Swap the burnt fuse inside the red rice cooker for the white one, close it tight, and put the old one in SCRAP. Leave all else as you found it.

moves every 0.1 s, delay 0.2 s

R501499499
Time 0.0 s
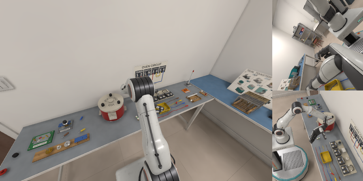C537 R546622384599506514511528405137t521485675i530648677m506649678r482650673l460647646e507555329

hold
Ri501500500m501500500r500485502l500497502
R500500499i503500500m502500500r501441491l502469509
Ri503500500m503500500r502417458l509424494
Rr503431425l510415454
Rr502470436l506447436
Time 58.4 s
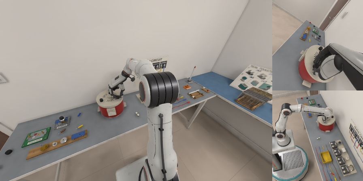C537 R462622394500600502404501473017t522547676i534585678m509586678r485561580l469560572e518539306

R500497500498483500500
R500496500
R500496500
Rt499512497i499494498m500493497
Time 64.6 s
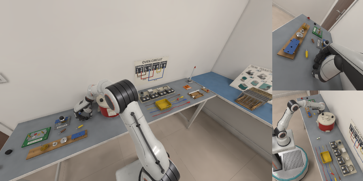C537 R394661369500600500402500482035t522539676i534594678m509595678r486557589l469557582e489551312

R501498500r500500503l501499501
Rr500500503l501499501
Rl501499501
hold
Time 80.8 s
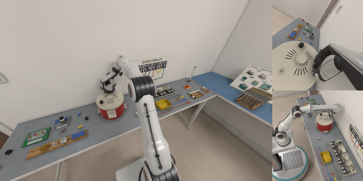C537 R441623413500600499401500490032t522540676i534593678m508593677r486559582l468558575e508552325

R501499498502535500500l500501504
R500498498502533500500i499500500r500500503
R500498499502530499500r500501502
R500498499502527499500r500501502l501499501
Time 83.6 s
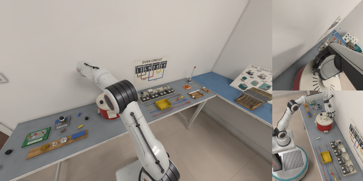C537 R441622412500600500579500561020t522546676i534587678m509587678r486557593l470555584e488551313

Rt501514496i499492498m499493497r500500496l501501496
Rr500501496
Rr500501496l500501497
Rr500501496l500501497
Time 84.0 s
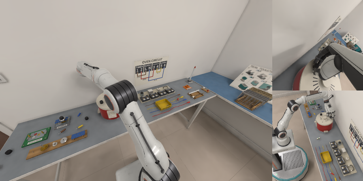C537 R440622412500600500579500561018t521547676i534585677m509586677r486557587l470557578e488551313

hold
Rm500494498r499501497l500501497
hold
Rr499502498l500501498
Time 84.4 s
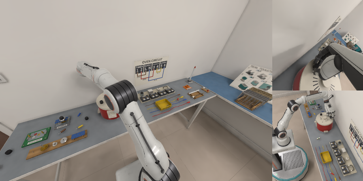C537 R440622412500600500579500561017t521547676i534585678m508586677r487558583l470558575e488551313

R502498500500499500500
R502498500500493500500
R502499500500484500500r500502499l500501499
R502498500500474500500
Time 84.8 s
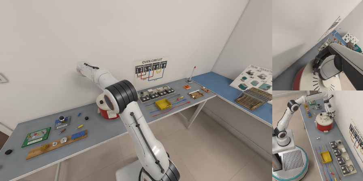C537 R441622412500600500578500563017t521547676i534585678m509586677r486559580l469559573e489550312

R502498499500467501500
R502499499500463501500
R502499499500462501500
R503499499501463502500
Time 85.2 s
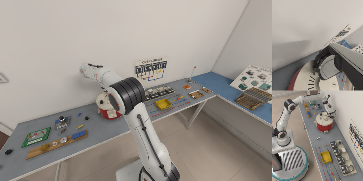C537 R441622412501600499553500585017t522547676i534585678m509585677r486561580l469560572e496544306

R503499499500463502500
R502499499500466502500
R502500499500469502500
R502500499500473502500
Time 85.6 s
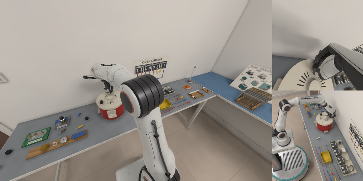C537 R441622412501600499493501600017t522547676i534585678m509585677r486561580l469560572e508537298

R502500499500475502500
R502500499500476501500
R502499499500477501500
R502500499500477502500
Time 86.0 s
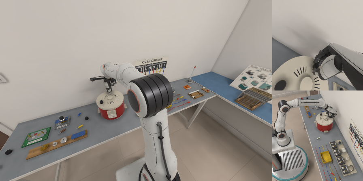C537 R441622412501600500459501591017t522547676i534585678m509585677r486561580l469560572e511537298

R502500499499476502500
R502499500499474501500
R501500500499472501500
R501499499499469501500t499514496
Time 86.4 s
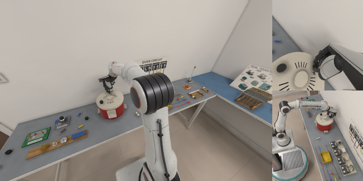C537 R441622412501600500430500571017t522547676i534586678m509586677r486561580l469560572e512538301

R501499500499467501500
R501499500499465501500
R501499500499463501500
R501499500498462501500
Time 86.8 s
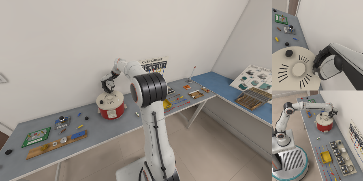C537 R441622413501600501404501527017t522547676i534586678m509586677r486561580l469560572e510544315

R501499500498463501500
R501499500498470501500
R501499500498478500500t499511497i498494498m500495498
R501499500499488500500t500504499i499498499m500498499
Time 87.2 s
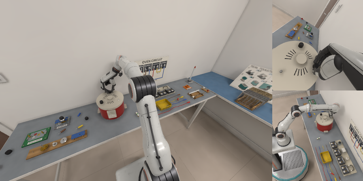C537 R441622413500600501404500473017t522547676i534586678m509586677r486561580l469560572e506557330

R501499499499496500500t500499500i501500500m500501500
R501499499499501500500t500499500i501501500
R501499499499503500500t500498500i500501500m500502500
R501499499500508500500t500498500i499502500m500502500
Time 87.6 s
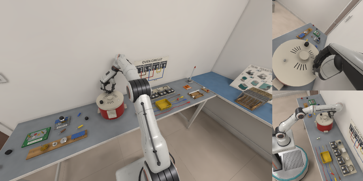C537 R441622413500600501409500459020t522546676i535587678m509587678r486561580l469560572e505561334

R501499499500515500500t500495500i499505500m500505500r500499501l500499501
R500499499500525500500i500506500r500496504l501498505
R500499498500533500500t499496500i500504500r500497509l502496506
R501498497501537500500i500501500l501498507
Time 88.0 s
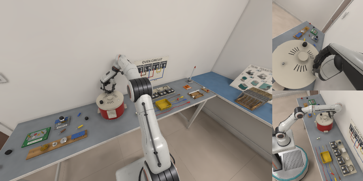C537 R441622413500600500404500471025t522544676i534590678m509590678r486561580l468560572e506557330

R501498498502537500500r500500505
R500498498502536500500r500500503l500500504
R500499498502534500500r500500503
R500499498502532500500r500500503l500500502
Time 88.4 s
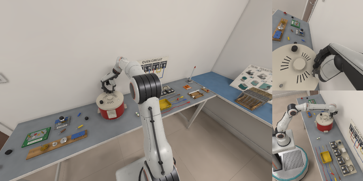C537 R441622413500600499402501522032t521540676i534594678m509593678r486558589l469556580e510545315

R501498499502529499500r500500503l501500502
R500498499501527499500
R499498499501525499500l501499501
R499499498502523499500
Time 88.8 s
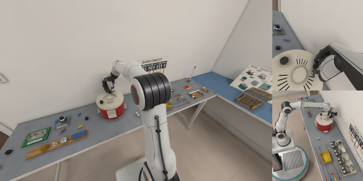C537 R442622413500600499427501568032t521540676i534593678m509593678r486557593l470556584e512538302

R500498498502522499500
R500499498501523499500
R500499499501524499500
R500499499501525499500
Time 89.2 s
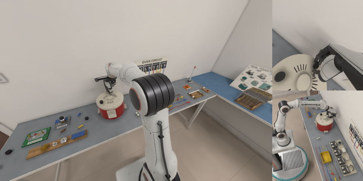C537 R441622412500600499451500587032t521540676i534593678m509593678r486557594l470555584e511537298

R500498499501527499500
R500499499500531499500
R500499500500535499500
R500498500501536498500
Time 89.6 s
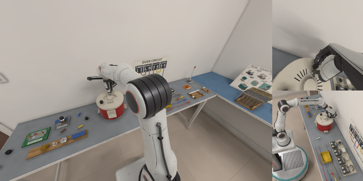C537 R441622412499600500487500599032t521540676i534593678m509593678r486557594l470555584e509537297

R499498500501537498500
R499499499500537498500
R500500499500536498500t500501500i500498500m500499500
R500500499500531499500t500504500i500495500m500495500
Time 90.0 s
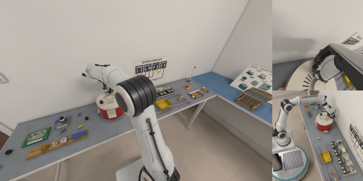C537 R441622413499600500546500589032t521540676i534593678m509593678r486557594l470555584e497543305

R500500499499523499500i500495500
R501500499499513499500t500504500i500495500m500495500
R501500500499506499500t500503500i500495500m500495500
Rt500503500i500495500m500495500
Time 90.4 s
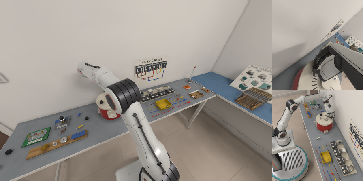C537 R441622412499600501576500565025t521543676i534589678m509589678r486557594l470555584e490550311

Rt500498500i500497500m501500500
R501499499t501505499i499498499m500498499r500500499
Rt501512497i499496498m500496497r500500496l500501497
Rt501513496i499495498m499494497l501501496
Rt501510497m500495498r500500496
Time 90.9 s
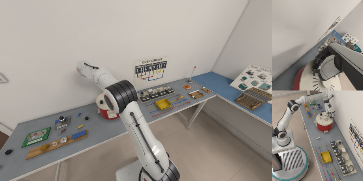C537 R441622412500600500579500561020t521544676i534585678m509586678r486557593l470555584e488552313

Rt501510497m500494498r500500496l501501496
R501499499500494500500r500500496
R501499499500486501500r500501496l500501497
R502498499500475501500r500501496l500501497
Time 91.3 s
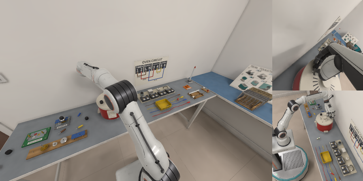C537 R441622412500600500579500562018t522546676i534585678m509585678r486557587l470557579e489551312

R502499499500467501500t500512497i499494498r500501496l500501497
R502499499500464501500t500514497i498493498m500494498r499501496l500501497
R502499499500463501500t500515496i498492498m500493498l500501497
R502499499501463501500r499502498
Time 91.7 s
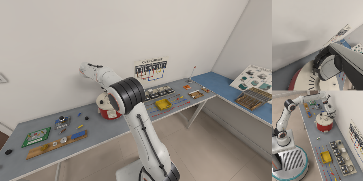C537 R441622412500600499549501587018t522546676i534585678m509585677r486558583l470558575e498542304

R502500498501463502500l500501499
R503500498500465502500m499493497r500502499
R503500499500469502500
R502500499500473501500
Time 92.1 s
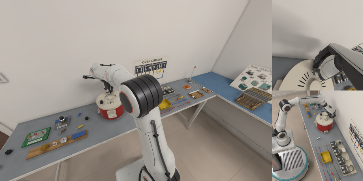C537 R441622412501600500502500600018t522546676i534585678m509585678r486560580l469559572e506538299

R502500499500475501500
R502500499499476501500
R502500499499477502500
R502500499499477502500
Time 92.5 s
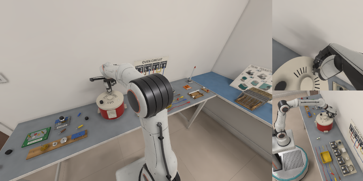C537 R441622412501600500456500590017t522546676i534585678m508585678r486561580l469560572e511537298

R502500499499476501500
R502500499499474501500
R502500499499472501500
R502500500499470501500
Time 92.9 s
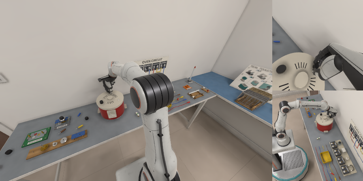C537 R441622412501600500431500572017t522546676i534585678m508585678r486561580l469560572e512538301

R502500500499468501500
R502500500499465501500t499514496
R502500500499463501500
R502500500498463501500
